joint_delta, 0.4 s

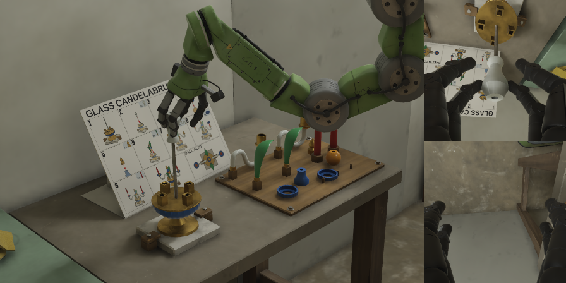R joints 36 -14 55 77 75 -164 -49, 390 -424 975, 0 0 -100, 6 100 0, 126, tips 18 -74 147, 18 74 147, -18 74 147, -18 -74 147. L joints 43 -8 61 78 73 -148 -56, 457 473 1082, 35 5 -93, -16 99 0, 52, tips 18 34 147, 18 -34 146, -18 -24 149, -18 24 149. Torso joints 796. Base. Camera -709 1431 1692, 68 -62 -40, -68 -73 -3

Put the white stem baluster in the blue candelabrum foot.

Ri500500500m500500500 L500502461522473532471499t500500499i500500500m500513497r500487497 B500500500
